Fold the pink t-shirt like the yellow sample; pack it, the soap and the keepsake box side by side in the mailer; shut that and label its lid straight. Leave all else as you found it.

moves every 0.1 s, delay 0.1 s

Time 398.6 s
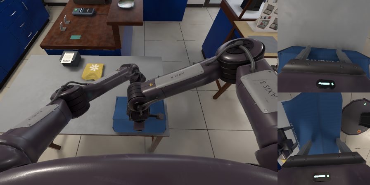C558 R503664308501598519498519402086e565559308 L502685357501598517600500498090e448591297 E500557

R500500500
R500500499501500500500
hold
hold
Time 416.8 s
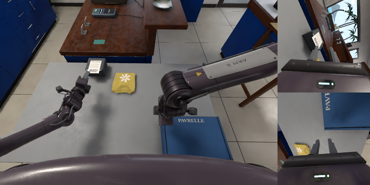C558 R528641309501595530498530405029e592542301 L428646372505521598543411517036e387593251 E500557

L502498500501503510500
L501498500501503510500
L501498500501503510500
L501498500502503511500
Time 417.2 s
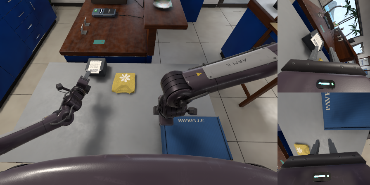C558 R528641309501595530498530405029e592542301 L428646373506520598557419514036e387592252 E500557

L501498500502503511500
L502498500501503510500
L502498501501503510500
L502498501501503510500
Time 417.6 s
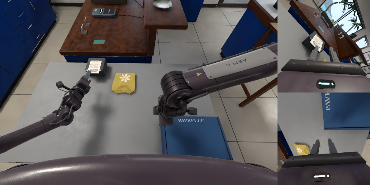C558 R528641309501595530498530405029e592542301 L428645373507519598570429509036e386592253 E500557

L501497500501502510500
L501497500501502510500
L502498500502503510500
L501498500502503510500
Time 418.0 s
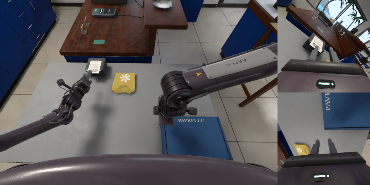C558 R528641309501595530498530405029e592542301 L429645374508519598580440505036e386591254 E500557

L501498500501503510500
L501498501501503510500
L501498500501503510500
L501498500501503511500
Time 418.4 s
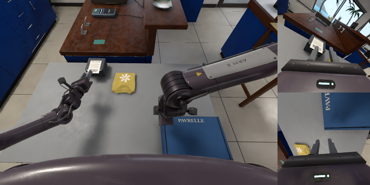C558 R528641308501595530498530405029e592542301 L429644375510518598588453500036e386590255 E500557

L501498500501503511500
L501498500501503510497
L501498500501503510500
L501498500501503510500
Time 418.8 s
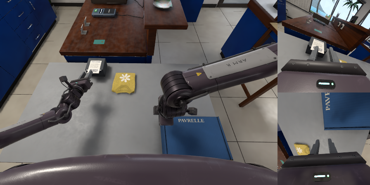C558 R528641308501595530498530405029e592542301 L429644375511518598595468495036e385589256 E500557

L502498500502503510500
L502498501502503510500
L502498501501503510500
L501498500501503510500
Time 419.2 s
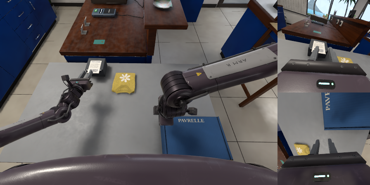C558 R528641308501595530498530405029e593542301 L429644376513518598598483490033e385588256 E500557

L501498499501503510500
L501498500501502510500
L502498500501502510500
L502498500501503511500e500496506
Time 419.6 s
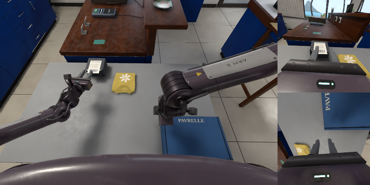C558 R528641308501595530498530405029e593542301 L429643376514519597599499486033e385587257 E500557

L501498500501503511500
L501497501502503510500
L501498500501503510500
L501498500501503510500
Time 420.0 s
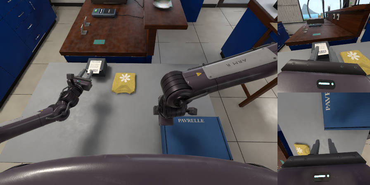C558 R528641308501595530498530405029e592542301 L430643377516519597597515482033e384585258 E500557

L501498500501503510500
L502498500501503510500
L502498501501503510500
L502498500501503510500
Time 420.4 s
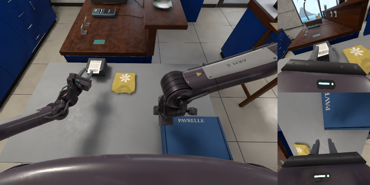C558 R528641308501595530498530405029e593542301 L430643377517520596593530478033e384584259 E500557

L501499500502503510500
L501499500502503510500
L502498500501503511500
L502497500501503511500
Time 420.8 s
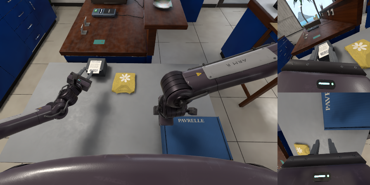C558 R528641308501595530498530405029e592542301 L430643378518521596587543475033e384583260 E500557

L501498500501503510500
L501499500501503510500
L501498500501502510500
L501498500501502510500
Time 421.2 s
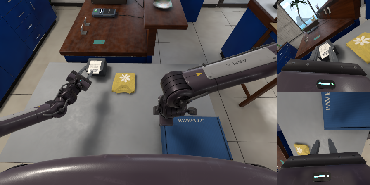C558 R528641308501595530498530405029e592542301 L430642378519522596578556472033e383582261 E500557

L501498500501503510500
L501498500501503510500
L501498500502503510500
L501498500502503510500
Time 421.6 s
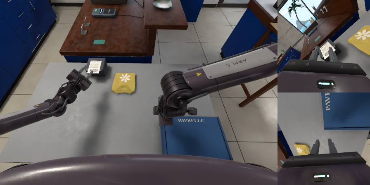C558 R528641308501595530498530405029e592542301 L430642379519524595565569470033e383581261 E500557

L501498501501503511500
L501498501501503511500
L502498500501503510500
L501498499501503510500
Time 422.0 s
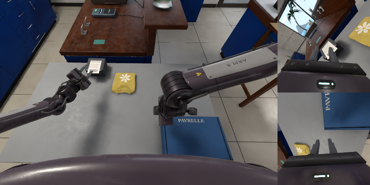C558 R528641308501595530498530405029e592542301 L430641380520525595552580468033e383580262 E500557

L501498500501503510500
L501498500501503510500
L502498500501503510500e501495508
L502499500501503510500e501488514
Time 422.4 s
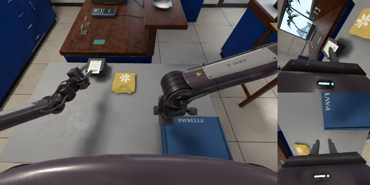C558 R528641308501595530498530405029e593542301 L430641380520526594539586468033e382578262 E500557

L502498501502503510500e502484517
L501498501502502510500e503482518
L501498500501502510500e504481519
L501498500501503510500e505480519
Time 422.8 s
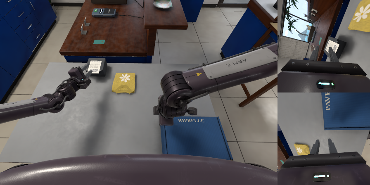C558 R528641308501595530498530405029e593542300 L430641381520527594522592468033e383572269 E500557

L501499500501503510500e507481520
L501499502501503510497e508485518
L502500506500502509500
L504501510499502506496e509495514
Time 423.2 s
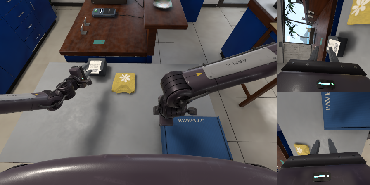C558 R528641308501595530498530405029e592542300 L430640382520529594507595469033e385564276 E500557

L504502514499501504500
L504501514499500502500
L502501507499500501500
hold
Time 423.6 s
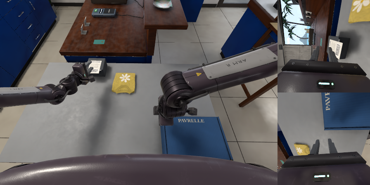C558 R528641308501595530498530405029e592542300 L432642388520531593501595468029e389563281 E500557

hold
hold
hold
hold
hold
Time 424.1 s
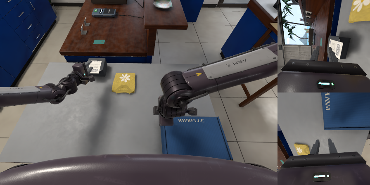C558 R528641308501595530498530405029e592542301 L432642388520531593501595468029e389563281 E500557

L502499498500500498500
L504500498499499495500
L506501498498497491500
L508501497498496487500
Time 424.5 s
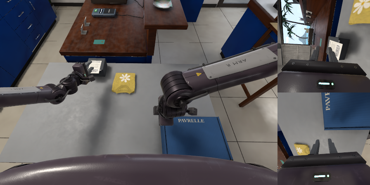C558 R528641308501595530498530405029e592542300 L432642388520531593505594467029e389563281 E500557

L509501497498495483500
L510502497497494479500
L510502497496493475500
L511503496495492471500
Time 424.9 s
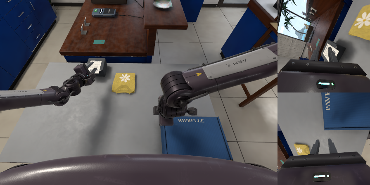C558 R528641308501595530498530405029e592542300 L436643387521530593536586464029e389566281 E500557

L511504496495491468500
L510504496495490466500
L509504495494489464500
L507503495493489462500
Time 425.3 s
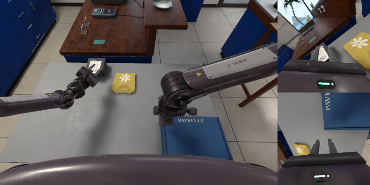C558 R528641308501595530498530405029e592542300 L440645386522527594577554467029e390573279 E500557

L505503495494488461500
L502504495494487460500
L500505494494487459500
L498504494494487459500
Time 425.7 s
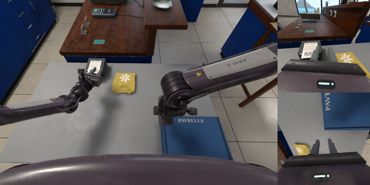C558 R528641308501595530498530405029e592542300 L442647384520524595598496481029e390579276 E500557

L496504494494487460500e502518487
L494504494495487461500
L491505493496488462500
L490504494497488464500
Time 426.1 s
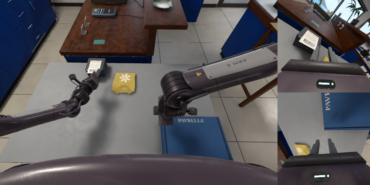C558 R528641308501595530498530405029e592542301 L439650382515522596579439502029e391586270 E500557

L489504494497488467500
L489504493498489469500
L489504493498490472500
L490504494499491476500
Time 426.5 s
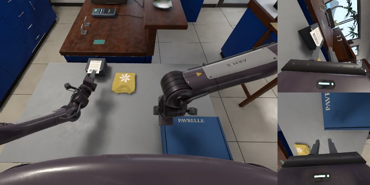C558 R528641308501595530498530405029e592542301 L434652379508521598538409516029e391591265 E500557

L490503494500492479500
L491502495500494483500e502508491
L493501496500495487500
L496501496499496491500
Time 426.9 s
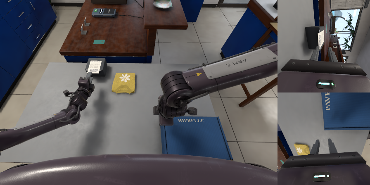C558 R528641308501595530498530405029e592542301 L430654378504520598510402519029e391594261 E500557

L498500498500498495500
L499499499
L500499499500500500500
hold
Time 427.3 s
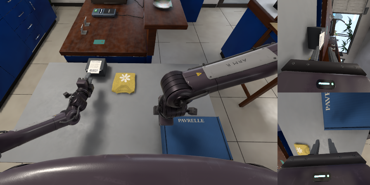C558 R528641308501595530498530405029e592542301 L428654377502520598500402520029e392595260 E500557

L501499499
hold
L501501501
L501504503501500500497
L501508506
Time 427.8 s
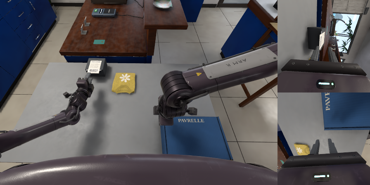C558 R528641308501595530498530405029e592542301 L428655377502520598501402520029e392595260 E500557

L501511508502500500500
L501510510
L502509511501500500500
L501506513501500500496
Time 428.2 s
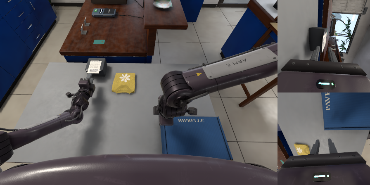C558 R528641308501595530498530405029e592542301 L428659381502518598500402518026e397599262 E500557

L501504514501500500494
L501502515
L501501515
L501500512
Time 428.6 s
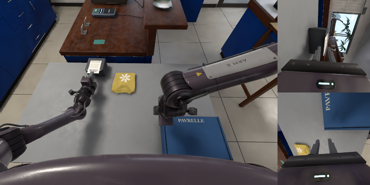C558 R528641308501595530498530405029e592542301 L429662388502516599500401516020e403602266 E500557

L501499509
L500499504
hold
hold
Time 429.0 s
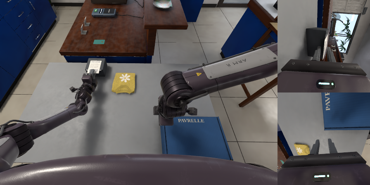C558 R528641308501595530498530405029e592542300 L429662392502516599500401516020e406603269 E500557

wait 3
L500499499
hold
hold
L501498499501500500490
L501497499501500500479
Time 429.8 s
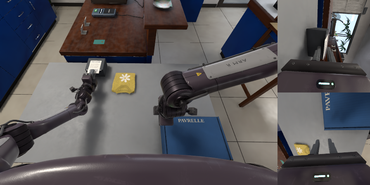C558 R528641308501595530498530405029e592542300 L428662392502516599500401516020e406603269 E500557

hold
hold
hold
hold
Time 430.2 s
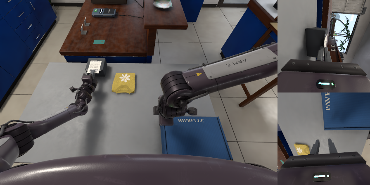C558 R528641308501595530498530405029e592542301 L429661393502515599500401515000e406603269 E500557

L500504498
hold
hold
hold
L500501498
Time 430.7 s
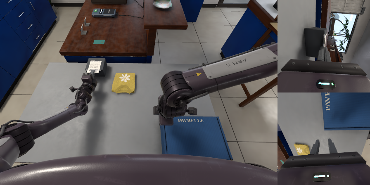C558 R528641309500595530498530405029e592542301 L428661393502514599500401514000e406603270 E500557

L500497498
L500492498
L500486497
L500484496
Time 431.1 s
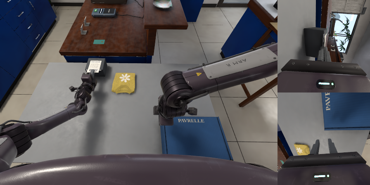C558 R528641308501596530498530405029e592542300 L428660392502515599500401515000e404602268 E500557

L501485495
L501487495
L501488494
L501487493
